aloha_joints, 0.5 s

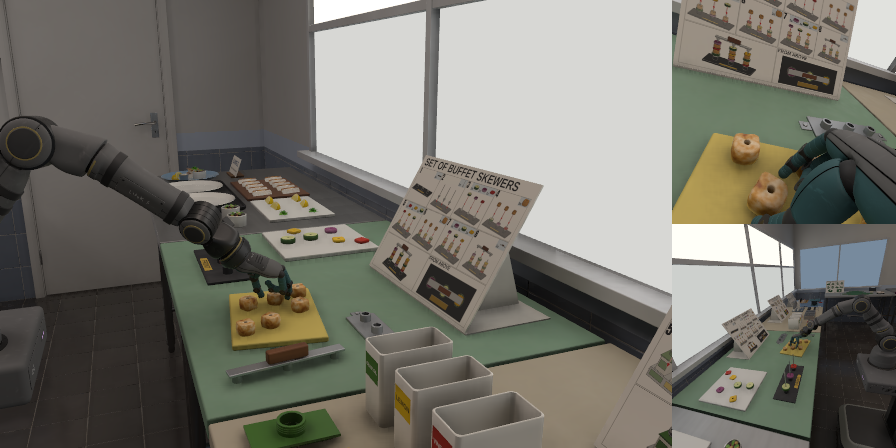R joints 3 31 -8 95 36 13 0, 625 -47 34, 22 36 -91, 85 -53 -1, 27, tips 12 12 105, 13 67 106, 6 37 62. Torso joints 487. Base. Camera 367 -1153 473, 32 91 -25, 94 -34 -1
[0.044, 0.542, -0.142, 1.662, 0.628, 0.230, 0.008, 0.33, 0.012, 0.012, 0.105, 0.013, 0.067, 0.106, 0.006, 0.037, 0.062, 0.487, 0.000, 0.000, 0.000]

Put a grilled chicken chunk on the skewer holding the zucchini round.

[0.043, 0.561, -0.132, 1.657, 0.634, 0.211, 0.006, 0.17, 0.012, 0.020, 0.104, 0.013, 0.056, 0.106, 0.006, 0.037, 0.063, 0.487, 0.000, 0.000, 0.000]
